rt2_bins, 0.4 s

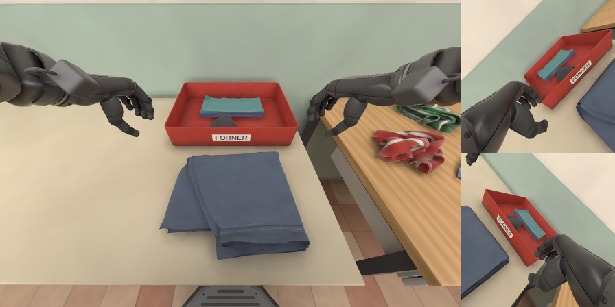R 487 -211 185, 16 8 -98, 89 41 18, 37, tips 15 21 124, 21 73 125, 4 73 125, -12 74 122, -28 76 109. L 489 203 188, 17 -5 -98, -95 26 -17, 38, tips 15 -20 124, 21 -73 125, 4 -73 125, -12 -74 121, -27 -76 109. Base. Head 0 34. Camera 202 -2 404, 66 0 -75, 0 -100 0

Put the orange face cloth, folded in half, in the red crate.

0 128 129 128 128 128 128 155 128 128 128 128 128 128 128 128 128 128 128 128 128 128 128 128 128 128 128 128 128 154 128 128 128 128 128 128 128 128 128 128 128 128 128 128 128 128 149 128 128 128
